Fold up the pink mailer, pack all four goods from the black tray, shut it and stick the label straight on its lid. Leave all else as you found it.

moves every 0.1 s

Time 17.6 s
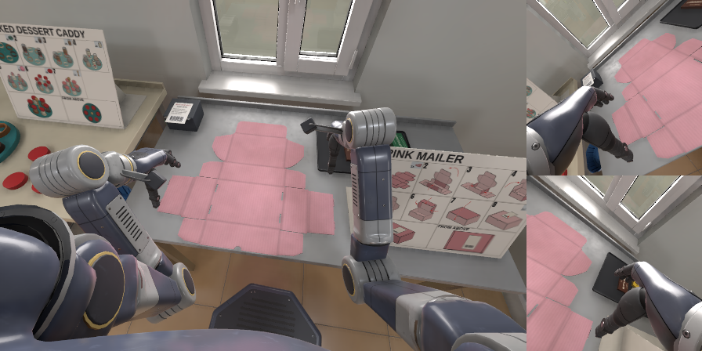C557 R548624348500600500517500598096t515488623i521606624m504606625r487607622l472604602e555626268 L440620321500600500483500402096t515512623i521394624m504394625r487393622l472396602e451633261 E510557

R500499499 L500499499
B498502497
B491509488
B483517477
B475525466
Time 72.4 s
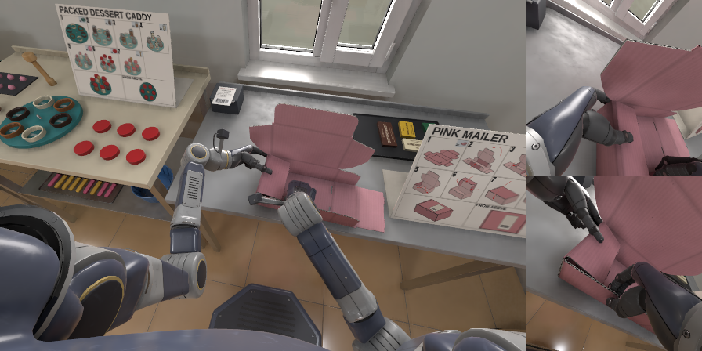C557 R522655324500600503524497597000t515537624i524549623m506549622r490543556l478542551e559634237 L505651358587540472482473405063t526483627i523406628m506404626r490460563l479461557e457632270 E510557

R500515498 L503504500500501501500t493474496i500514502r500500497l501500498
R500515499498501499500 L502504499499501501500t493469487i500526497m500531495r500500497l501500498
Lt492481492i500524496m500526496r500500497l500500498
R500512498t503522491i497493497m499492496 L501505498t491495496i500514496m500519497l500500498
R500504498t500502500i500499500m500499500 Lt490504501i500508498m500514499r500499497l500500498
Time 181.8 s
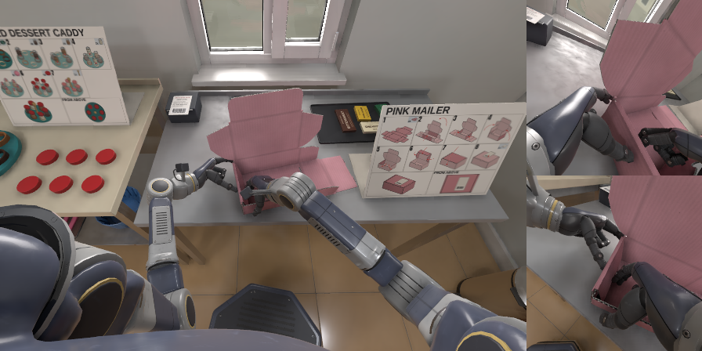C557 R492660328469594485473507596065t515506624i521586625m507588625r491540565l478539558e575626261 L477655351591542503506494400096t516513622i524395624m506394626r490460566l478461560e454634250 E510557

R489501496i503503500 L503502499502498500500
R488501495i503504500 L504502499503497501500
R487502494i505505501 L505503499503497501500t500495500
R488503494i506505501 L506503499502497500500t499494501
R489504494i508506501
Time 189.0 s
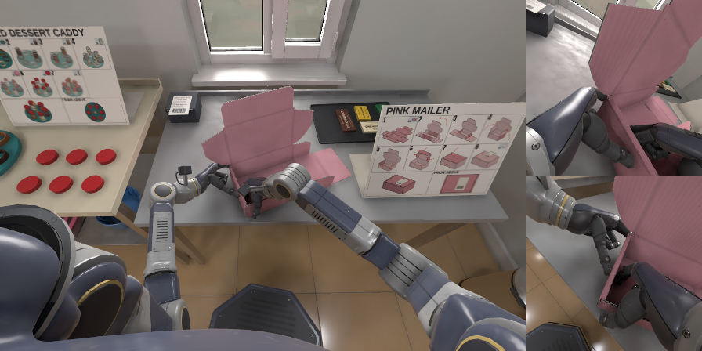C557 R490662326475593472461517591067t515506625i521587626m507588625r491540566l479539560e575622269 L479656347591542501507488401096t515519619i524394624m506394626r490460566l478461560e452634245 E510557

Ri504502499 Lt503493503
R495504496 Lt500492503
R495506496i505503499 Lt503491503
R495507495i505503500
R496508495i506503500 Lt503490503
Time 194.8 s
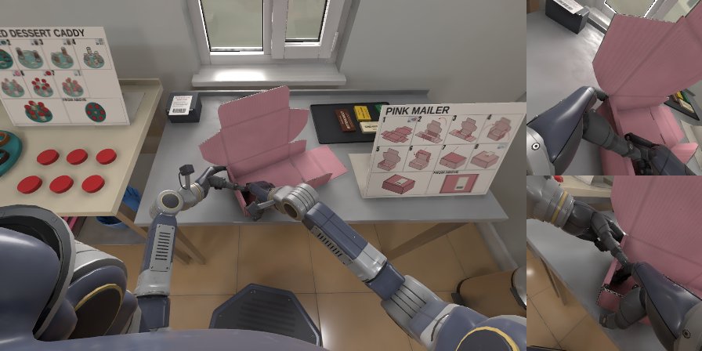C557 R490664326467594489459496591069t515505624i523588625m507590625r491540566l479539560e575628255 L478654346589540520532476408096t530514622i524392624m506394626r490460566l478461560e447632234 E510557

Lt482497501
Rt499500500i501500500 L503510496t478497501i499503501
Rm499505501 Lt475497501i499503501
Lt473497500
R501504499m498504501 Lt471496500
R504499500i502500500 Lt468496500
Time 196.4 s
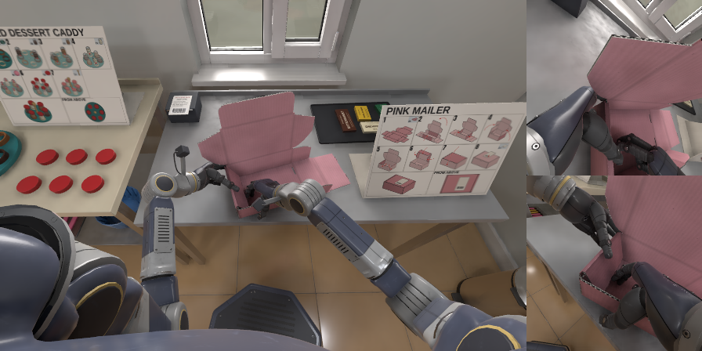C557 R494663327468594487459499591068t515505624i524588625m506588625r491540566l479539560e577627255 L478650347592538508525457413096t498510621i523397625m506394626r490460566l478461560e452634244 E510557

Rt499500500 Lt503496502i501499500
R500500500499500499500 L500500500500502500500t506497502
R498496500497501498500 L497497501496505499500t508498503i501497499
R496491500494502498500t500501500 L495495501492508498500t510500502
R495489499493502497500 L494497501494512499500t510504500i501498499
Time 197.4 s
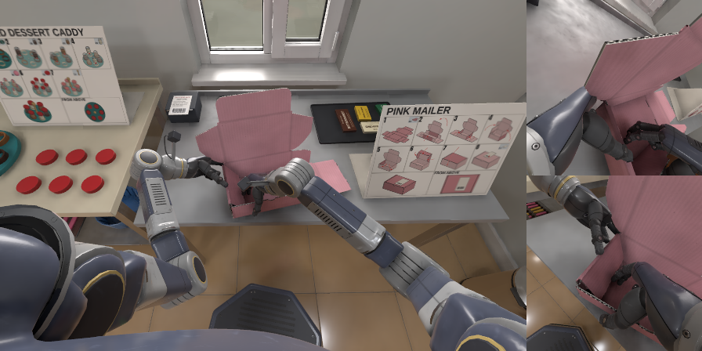C557 R491656326474593473465517592068t515505624i523588626m506588625r491540566l479539560e576622269 L473650346589538473491456411096t515512623i524395625m506393625r490460566l478461560e457632267 E510557

L499506495515507499500i500497499
L501507496516503498500
Ri501500499 L502508496517500498500i500501500
L503508496518498498500i500501500
Rt501500500i501501499 L504509496517494498500
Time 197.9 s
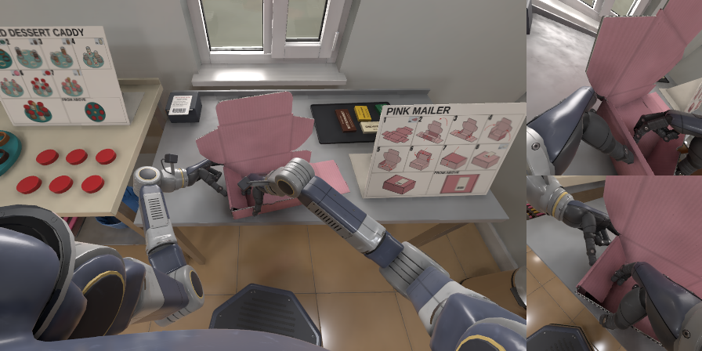C557 R491656326474593473464517592068t515505624i524587625m506588625r491540566l479539560e576622270 L473654346589542483488487402096t515515622i524393624m506394625r490460566l478461560e456634260 E510557

L505508496514492498500t499497501
R497502499 L504504496508494499500i500501501
R494505498 L503501498503496500500t500495502
R493506498t500502500
R492506498 L503500498500498500500t500494502i500503501
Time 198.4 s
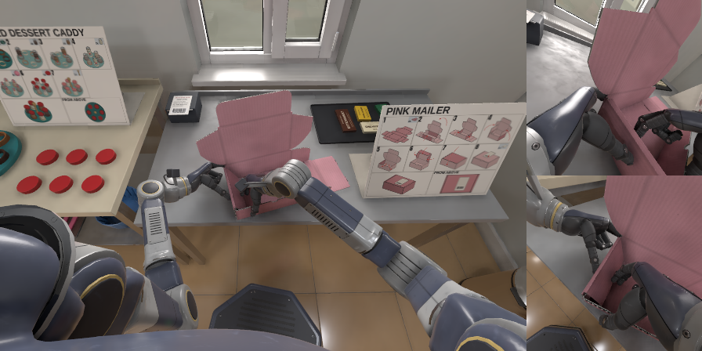C557 R489657326474593474465516592067t515504624i523585625m506588625r491540566l479539560e575622270 L474656345590543494495497400096t515516622i524393624m506394625r490460566l478461560e454634251 E510557

R491506497i501504500 Lt500493502i500503501
R490507495t501502501i502506501 Lt501492503i500503501
R492507495t501502501i503508501
Ri504509501 Lt502491503i501503501
Rt500503500i504511500 L504501499501498500500
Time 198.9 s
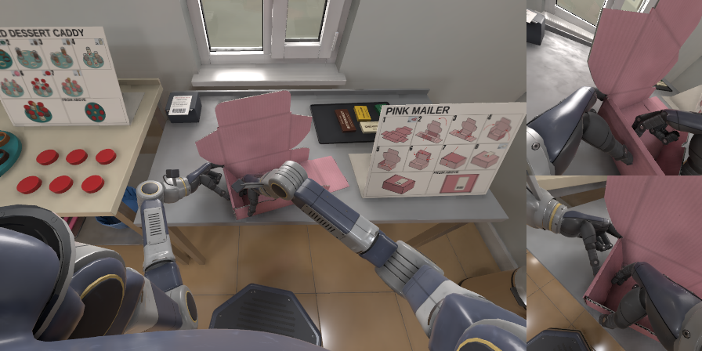C557 R487657327473593475466515593065t515505625i521582625m506588625r491540566l479539560e573622271 L473656345590542495496496400096t514515622i523394624m506394625r490460566l478461560e454634251 E510557

Ri505512500 Lt503490503
R494506495i505513500 L504501499500499500500
Ri506514500 Lt503489504i501504501
Ri507515500
Rt500501500i507516499 L504500500501499500500t503488504i500505502
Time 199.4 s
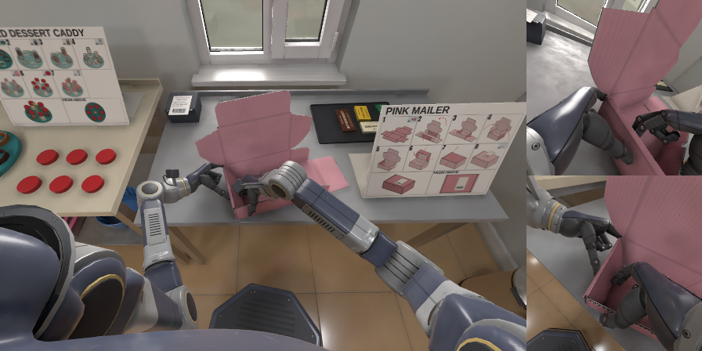C557 R487657327473593475466515593064t515507624i522583626m506588625r491540566l479539560e573622271 L473656345590542495496496400096t514514622i524395624m506394625r490460566l478461560e454634251 E510557

R495505495499498500500i508517499 L505500500501501500500t504488504i500505502
R496504495500498501500 L506501500500503500500i500507502
R497504495501498501500t500500501i508517498 L506501499500504500500t504487504
R497503495502498501500t500499500 L506500499500505500500i501508502
R497502495502499502500 L505500499500505500500t503487504
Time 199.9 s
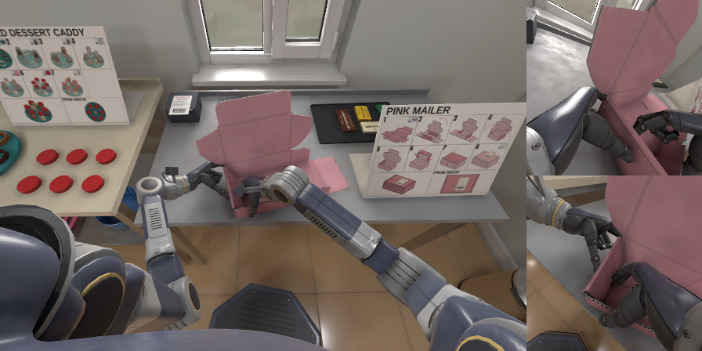C557 R488658326472594478467512594070t515506625i524593625m506588625r491540566l479539560e574623267 L474656345590542488489496401096t515513623i523395624m506394625r490460566l478461560e455634255 E510557

R497501496502499502500 L506500499500505500500i501509503
R495501496i506506498 Li501510503
R492501495499498500500i505504499 Li500512503
R489502494t499501500i505503499
R488503494500498501500i505502500
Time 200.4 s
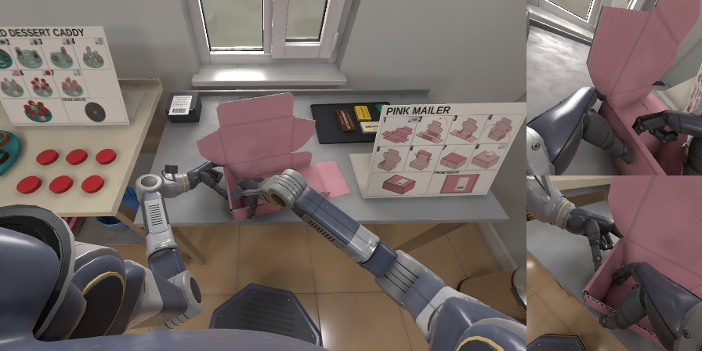C557 R487658325472594480468510594071t515505624i524593625m506588625r491540566l479539560e573624266 L473656345590542485486496401096t514514622i523398625m506394625r490460566l478461560e455634257 E510557

R488504494i505502500 L506501498t504486504i501509502
R487505493500497501500t500502500i506501500 Lt505485504i501509502
R489505492500496501500 Li501510502
Ri507502500 Lt505484505
R491504493i508501500 Lt505482505i501510502
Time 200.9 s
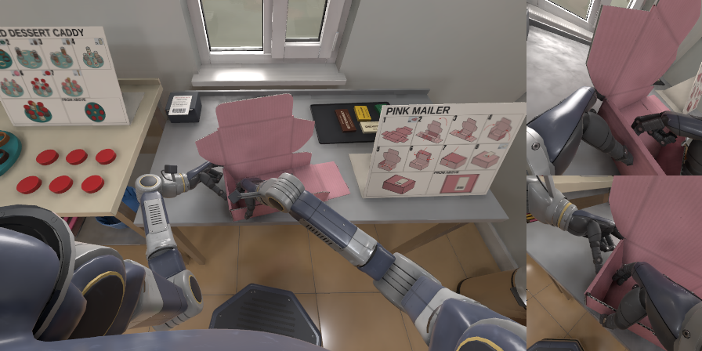C557 R485659325471594483468508595069t515506624i522591625m506588625r491540566l479539560e572625265 L473656345589542485485496401096t514516622i523399625m506394625r490460566l478461560e455634258 E510557

Ri508500500 Lt506481505
hold
Rt501501500i508500501 Lt506480506
R492503496i508499501 L507500502t506479506
R492503501i509499501 L507500508
R492503506 L507500513t506477506i500510502
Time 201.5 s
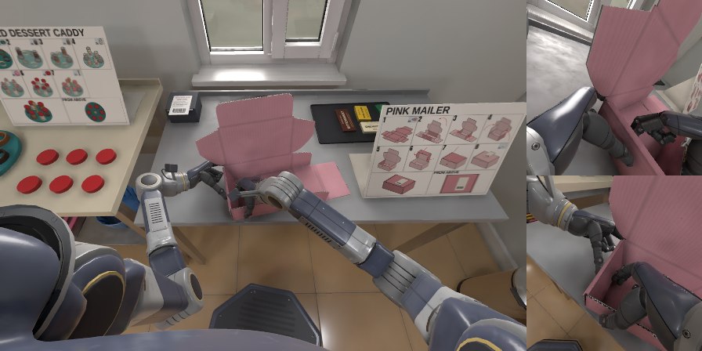C557 R485659327471594483468508595069t516505624i523589625m506588625r491540566l479539560e572624267 L473656347589542485485496401096t514517621i523401626m506394625r490460566l478461560e456634260 E510557

R493503509 L507501515t507476507
R494503507499497501500i508500500e500493512 L506500512t507474507
R497504500501498502500t498502500 L503500506500497500500t508473507
R500504496502499502500t498502501 L501500501500495500500t508473507
R501503494503499502500t498502501 L499499499500494500500t507473506i500508502
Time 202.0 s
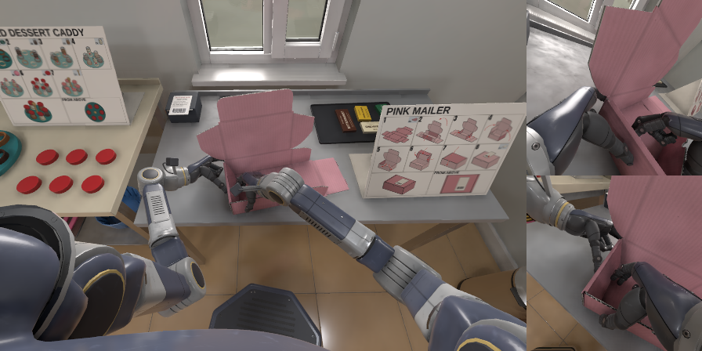C557 R486660331469594486470505595069t515506624i527590625m506588625r491540566l479539560e573624267 L473656351590542486486496401096t515515622i524400626m506394625r490460566l478461560e456633264 E510557

R502502494503499502500i504498500 L498499499500495500500t507473506
R503501495503500502500 L497499500500495500500t507476504i499509502
R503502496503500501500 L498499500500495500500t506480503
R502505496501500500500i500497501 L500499499t505485502
R501509496498499500500 Lt504490501i499506501
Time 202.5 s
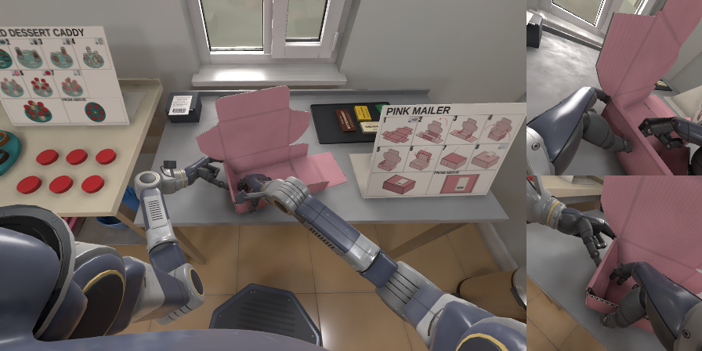C557 R488661331467594492473499596068t514506625i529590625m506588625r491540566l479539560e573627261 L471656351590542491492496400088t518501626i524402626m506394625r490460566l478461560e456633261 E510557

R501511496i498496500 Lt503493501i499505501
R501510497498499499500t500500499i498497500 Lt502496501
R501511497i499497500 Lt502498501
R500509498t501499499i499498500 L501498501498501500500t502499500i500504501
R500508498i499499500 L501496503493506501500t502501500
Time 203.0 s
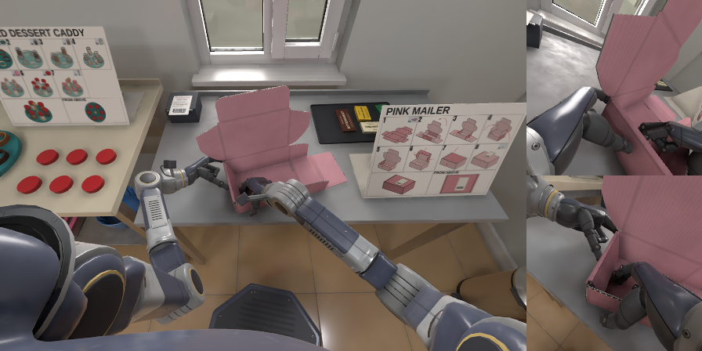C557 R488664330467594490472500596067t515506624i526586626m506588625r491540566l479539560e573627260 L471656351590542490491495401089t517502626i523402627m506394625r490460566l478461560e456633262 E510557

Ri498500500 L500494504489508502500t501503499i500503500
Rm500500501 L498492503487506502500t500505499i500502500
Rt499501501i499501500 L498492501486503502500t497508498i500501500
L499491500486500502500t497507498i500502501e503496514
Ri500502500m499501502 L500492499487496502500i501502501
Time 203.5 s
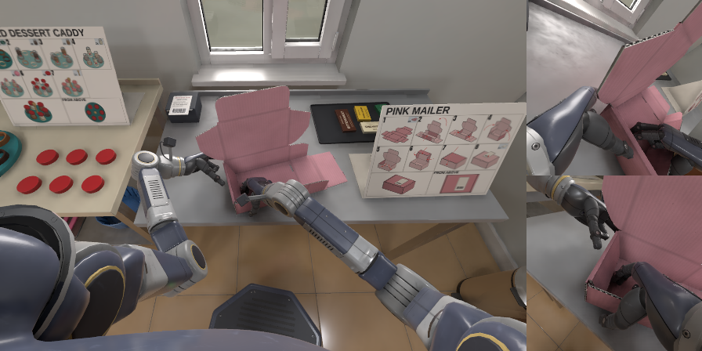C557 R488664330468594491472500596067t516505624i523586626m507588624r491540566l479539560e573627260 L470652352587540472484471406096t516510624i523402626m506394625r490460566l478461560e456631274 E510557

L502493498491491502500t499503499i501502500
Rt499501500 L503495498494488501500i501501500
Ri500502500 L505496497495486500500
L505497498497488500500
hold
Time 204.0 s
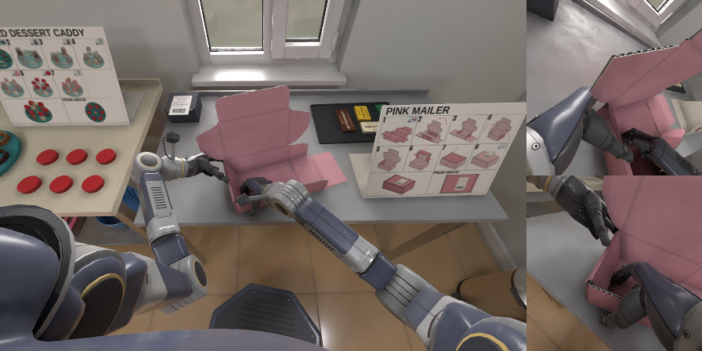C557 R488664331467594491472499596067t515506625i523588626m507588625r491540566l479539560e573627260 L472649352591539487504459409096t515512623i524401626m506394625r490460566l478461560e457633265 E510557

Ri501502500 Li500501500
Ri501502499m499501502
Rm499502502 L500500499
L501501498501498500500
Ri502501500 L504506495504493500500i500501501
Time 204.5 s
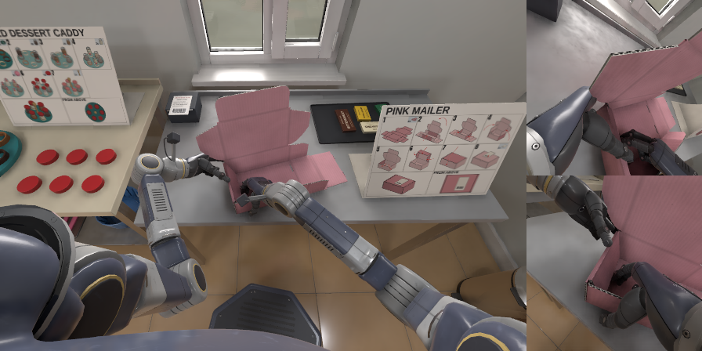C557 R488664331467594491472499596067t515506625i523589625m507587625r491540566l479539560e573627260 L472649352591539489506459409096t515512623i524402626m506394625r490460566l478461560e457633263 E510557

Rm498503501 L504509494507492500500i499502501
Rt499500499 L502508496508496501500i499502500
Ri501500500 L500508497508499501500i499502500
L499510497508500501500t497499500i499501500
Ri500499500 L499510497507500501500t493498501
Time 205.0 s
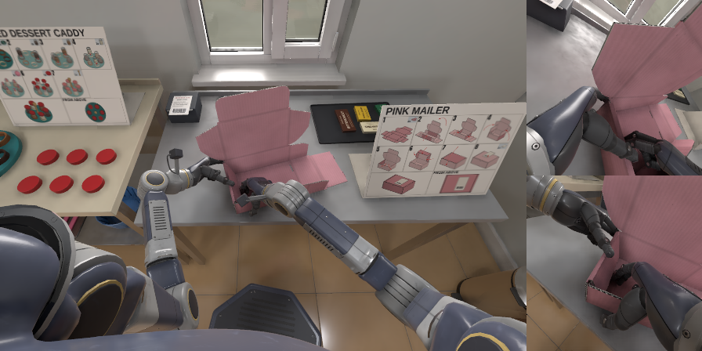C557 R488664331467594491472499596068t514506624i524589625m506588625r491540566l479539560e573627260 L473653351592540501513473405096t525515622i523401626m506394625r490460566l478461560e455634252 E510557

Lt488497501
Rt500500501 Lt487496501i500497499
Lt482495501i500496499
Ri500499501 Lt480495501i501495499
Ri500498501 Lt478495501i501496499
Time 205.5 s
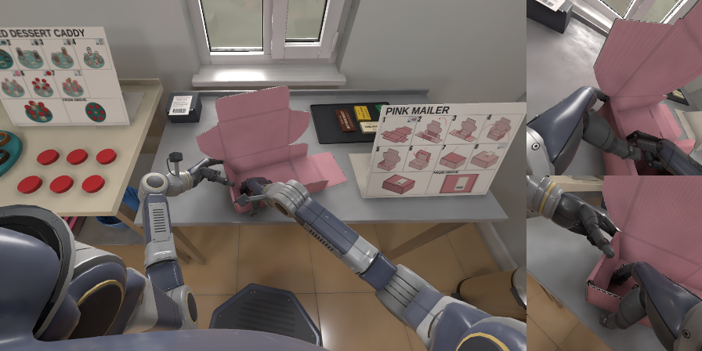C557 R488664331467594491472499596069t514505625i524589625m506588625r491540566l479539560e573627260 L473653351592540502513475404096t527514622i523396625m506394625r490460566l478461560e454634251 E510557

Rm499503502 Lt476494501
Rt501501500 Lt474493500
L503507498503504502500t473493500
Ri499499500 L506508498504509502500t472492499i500498499
Ri499500499 L507509498505511501500t472492499
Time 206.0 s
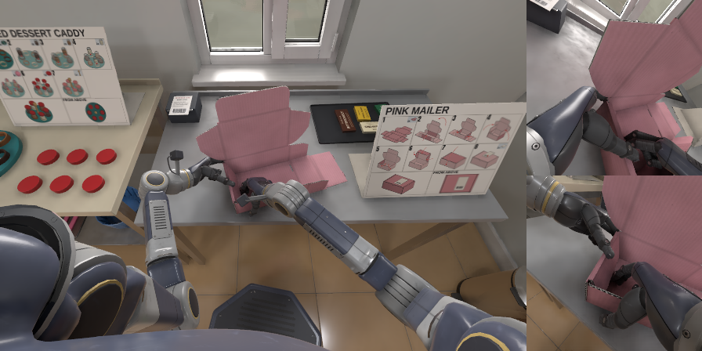C557 R488664331467594491472499596067t515506625i524587626m506588625r491540566l479539560e573627260 L474653351592540498509475403096t525514622i523395625m506394625r490460566l478461560e455634254 E510557

L508509498505512501500t470491499
R501502499497497499500 L507509497505509502500t473492499i501498499
R502496500496493499500i501501500 Lt473492499
R500490501495494499500m500503501 Lt471492499
R497485500493497498500m501500499e504488524 Lt469492498
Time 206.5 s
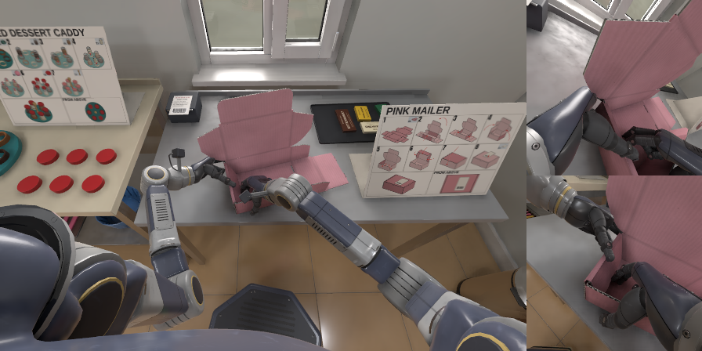C557 R489662330469594486466503594069t515506625i524588625m505591627r491540566l479539560e574625264 L476653351591540490499477403096t525513623i524396625m506394625r490460566l478461560e456634258 E510557

R494489498494499498500m501498499e501490521 Lt469491498i501496499
R493496498m501498499 Lt470492499
R493500497
R492502496 Li500501500
R490504495501499501500 Lt470492498i499502501
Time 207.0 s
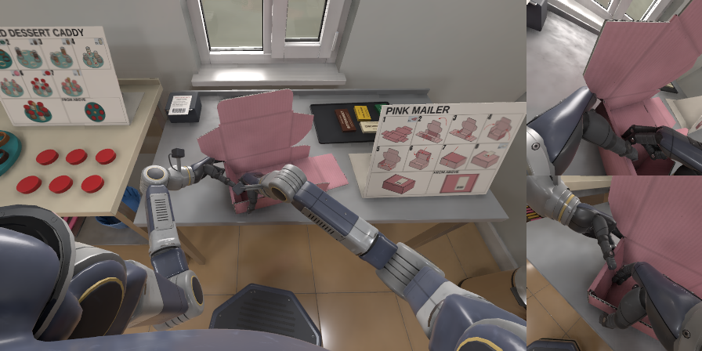C557 R486659330471594481466508594067t515506625i521587625m507589626r491540566l479539560e573622270 L476653351591540490499477403096t524513623i524393624m506394625r490460566l478461560e456634258 E510557

R489506494 Lt469492498
R488507494501499501500i503503501 Lt469490498
R487508493501498501500t499500500i504505501
R489507494 Lt470489498
Ri506506501
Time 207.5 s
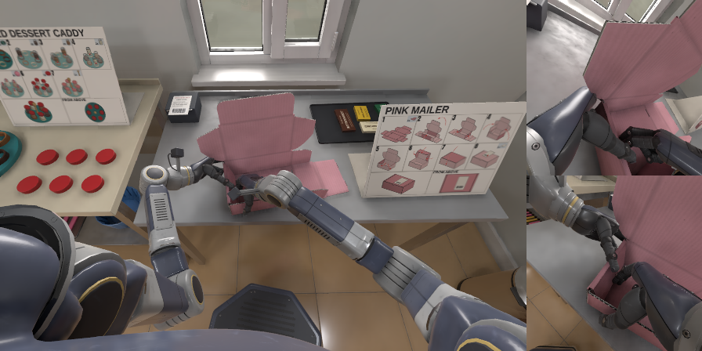C557 R483660330470594485467504594067t516505624i519585625m507589626r491540566l479539560e572624269 L475653351591540490499477403096t519515622i524394624m506394625r490460566l478461560e456634259 E510557

Ri507507501 Lt471488498
Ri507508500
Ri508508500
R495505495497499500500i509509500 Lt472488498
R498503495497502500500t499502500i510510500 Lt473487498
R500501496498503500500i510509499
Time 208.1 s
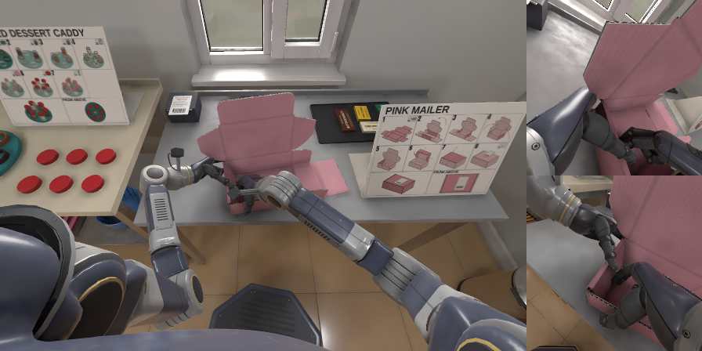C557 R484660329469594485471505595067t515505624i523587626m507589626r491540566l479539560e572624268 L475653351591539490499477403096t518514623i524394624m506394625r490460566l478461560e456634259 E510557

R502500497498503500500t500501500i509508499
R502501498499502501500t500499500i507507498 Lt474487499
R501505498502500501500i505504499 Lt475487499
R500508498503499501500i504503499 Lt475487499
R499509498502499501500i502502500 Lt476487500
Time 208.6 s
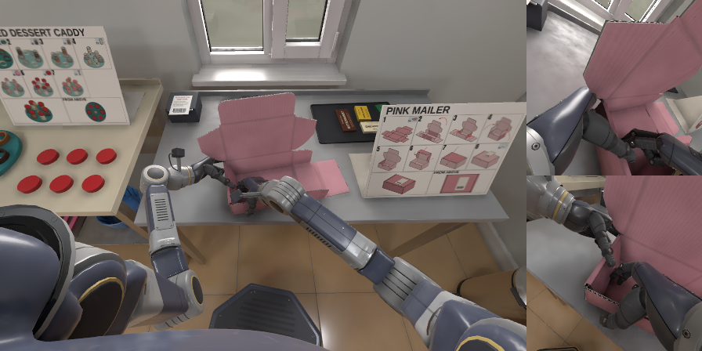C557 R486661329468594488475504597070t514505624i530592625m507589626r491540566l479539560e572626263 L476653351591540490499477403096t519513623i524394624m506394625r490460566l478461560e456634259 E510557

R496507497i501500500 Lt477488500
R492503497498499499500i499499500
R489500496497499499500i499498500 Lt475487500
R488499495497498499500i499498500
R487498495497498499500i500498501
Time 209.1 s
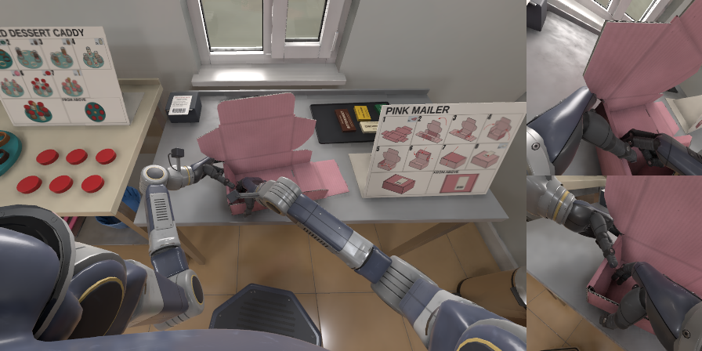C557 R484661329468594487476505597070t514505624i524591625m507589626r491540566l479539560e571626265 L475653351591540489499477403096t521514622i524394624m506394625r490460566l478461560e456634259 E510557

R486497495497498500500i502498501 Lt475486500
R486496494497497500500i504498501 Lt475485500
R486495494497497500500i504498501 Lt474485500
R488496495498497501500 Lt475484500
Ri506497500
